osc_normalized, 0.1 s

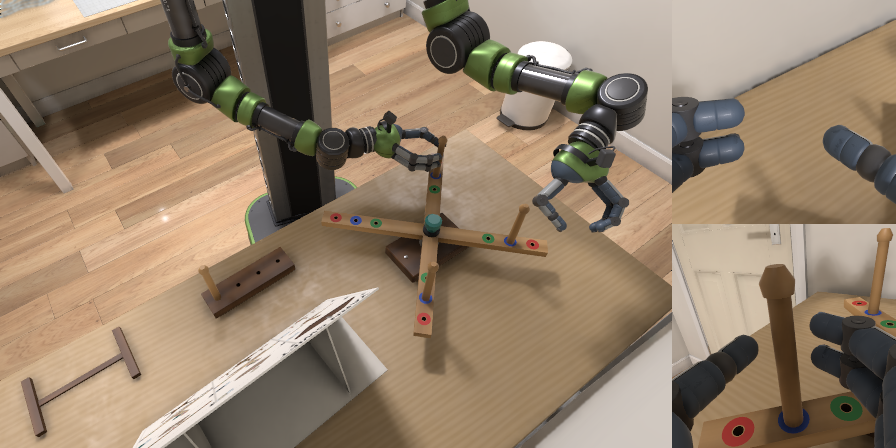R 397 225 147, 64 77 -3, 77 -64 -1, 33, tips 0 -25 145, 12 24 147, -12 24 147. L 734 313 230, 76 -31 -57, -37 -93 0, 44, tips 0 31 129, 12 -30 131, -12 -30 131. Base. Camera 1039 -211 874, -58 17 -80, 33 94 -4

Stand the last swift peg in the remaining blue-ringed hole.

[-0.017, -0.095, 0.016, 0.000, 0.000, 0.000, 0.50, 0.000, 0.000, 0.000, 0.000, 0.000, 0.000, 0.000, 0.000, 0.000, 0.000, 0.000, 0.000, 0.000, 0.000, 0.000, 0.30, 0.000, 0.000, 0.000, 0.000, 0.000, 0.000, 0.000, 0.000, 0.000, 0.000, 0.000, 0.000]
